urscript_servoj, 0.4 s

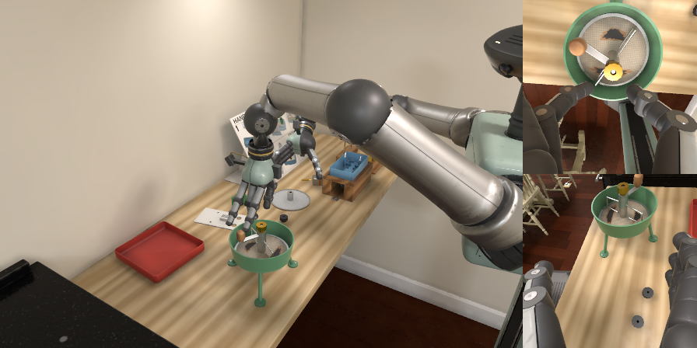R joints 80 46 -67 85 -68 42 136, 576 -90 215, -12 87 -48, 99 11 -5, 126, tips 0 -75 145, 23 74 147, 0 74 147, -23 74 147. L joints 130 18 -125 86 -73 39 -128, 585 144 225, 0 0 -100, -16 -99 0, 36, tips 0 28 145, 23 -101 131, 0 -26 147, -23 -101 131. Torso joints 645. Camera 250 918 771, 35 -81 -47, -92 -39 -1
servoj([1.3881, 0.8024, -1.1650, 1.4839, -1.1806, 0.7308, 2.3769]) # right
rq_move(0) # right
set_thumb([0.000, -0.075, 0.145]) # right
set_index([0.023, 0.074, 0.147]) # right
set_middle([0.000, 0.074, 0.147]) # right
set_ring([-0.023, 0.074, 0.147]) # right
servoj([2.2750, 0.3154, -2.1865, 1.4947, -1.2690, 0.6789, -2.2290]) # left
rq_move(182) # left
set_thumb([0.000, 0.028, 0.145]) # left
set_index([0.023, -0.101, 0.131]) # left
set_middle([0.000, -0.026, 0.147]) # left
set_ring([-0.023, -0.101, 0.131]) # left
set_torso([0.645])

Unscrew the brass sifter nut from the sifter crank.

servoj([2.2360, 0.3167, -2.2080, 1.5278, -1.2036, 0.6346, -2.3464]) # left
rq_move(180) # left
set_thumb([0.000, 0.027, 0.145]) # left
set_index([0.023, -0.103, 0.129]) # left
set_middle([0.000, -0.027, 0.147]) # left
set_ring([-0.023, -0.103, 0.129]) # left
